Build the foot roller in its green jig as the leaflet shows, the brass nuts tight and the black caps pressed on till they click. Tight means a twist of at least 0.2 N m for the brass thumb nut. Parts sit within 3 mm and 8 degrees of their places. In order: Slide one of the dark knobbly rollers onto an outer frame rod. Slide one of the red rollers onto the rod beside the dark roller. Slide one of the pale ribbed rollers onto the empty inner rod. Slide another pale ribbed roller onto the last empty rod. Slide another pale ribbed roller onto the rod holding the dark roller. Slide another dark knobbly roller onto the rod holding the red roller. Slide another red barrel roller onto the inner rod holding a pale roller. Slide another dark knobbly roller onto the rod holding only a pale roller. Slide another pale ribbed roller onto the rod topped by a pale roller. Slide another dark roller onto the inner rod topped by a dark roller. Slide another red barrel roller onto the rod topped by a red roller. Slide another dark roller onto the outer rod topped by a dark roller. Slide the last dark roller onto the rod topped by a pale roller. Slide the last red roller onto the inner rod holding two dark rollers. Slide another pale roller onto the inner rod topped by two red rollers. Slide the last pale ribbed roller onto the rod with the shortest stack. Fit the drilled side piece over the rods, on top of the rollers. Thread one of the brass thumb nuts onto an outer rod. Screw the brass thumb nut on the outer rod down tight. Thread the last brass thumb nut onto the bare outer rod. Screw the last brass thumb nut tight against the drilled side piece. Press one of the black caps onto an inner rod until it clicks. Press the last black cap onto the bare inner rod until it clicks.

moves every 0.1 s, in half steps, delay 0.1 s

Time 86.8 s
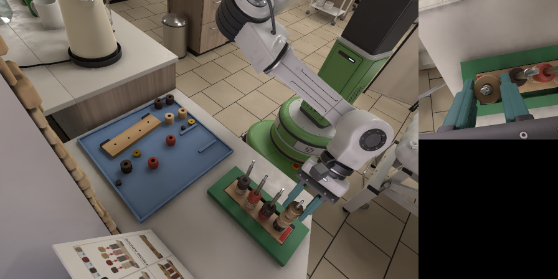C551 R565631302464587465431500572033e525549374

R499522502500500500505
hold
hold
hold
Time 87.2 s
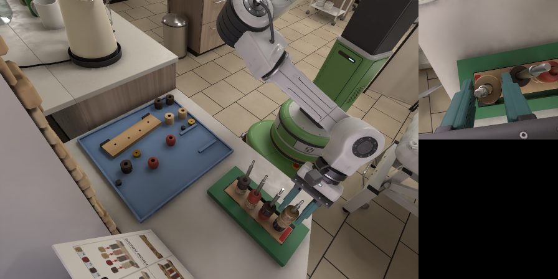C551 R565634303464587465431500572043e525551374

hold
hold
hold
R518488515
R533476533
